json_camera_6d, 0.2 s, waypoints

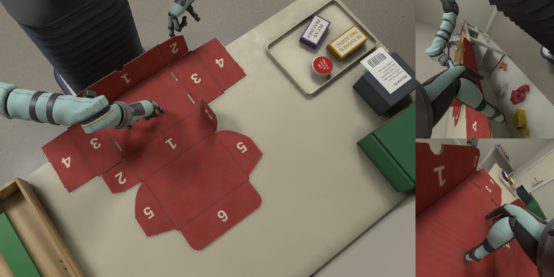R -165 -54 1011, 0 29 96, 89 -43 13, 59, tips 13 -10 103, 13 86 104, 5 37 62. L -65 -313 1072, 19 53 83, 70 -66 27, 61, tips 13 10 103, 13 -89 104, 5 -37 62. Base. Camera 966, 1 -29 -96
{"right": {"position": [-0.165, -0.054, 1.011], "rotation": [-0.448, -0.855, 0.262, 0.894, -0.430, 0.126], "gripper": 0.059, "thumb": [0.013, -0.010, 0.103], "index": [0.013, 0.086, 0.104], "middle": [0.005, 0.037, 0.062]}, "left": {"position": [-0.065, -0.313, 1.072], "rotation": [-0.687, -0.531, 0.495, 0.702, -0.661, 0.266], "gripper": 0.061, "thumb": [0.013, 0.010, 0.103], "index": [0.013, -0.089, 0.104], "middle": [0.005, -0.037, 0.062]}, "base": [0.000, 0.000, 0.000]}

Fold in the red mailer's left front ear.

{"right": {"position": [-0.167, -0.051, 1.019], "rotation": [-0.443, -0.858, 0.260, 0.896, -0.423, 0.132], "gripper": 0.045, "thumb": [0.015, -0.006, 0.103], "index": [0.014, 0.073, 0.107], "middle": [0.005, 0.036, 0.063]}, "left": {"position": [-0.039, -0.295, 1.053], "rotation": [-0.688, -0.532, 0.495, 0.702, -0.661, 0.265], "gripper": 0.061, "thumb": [0.013, 0.010, 0.103], "index": [0.012, -0.090, 0.104], "middle": [0.005, -0.037, 0.062]}, "base": [0.000, 0.000, 0.000]}
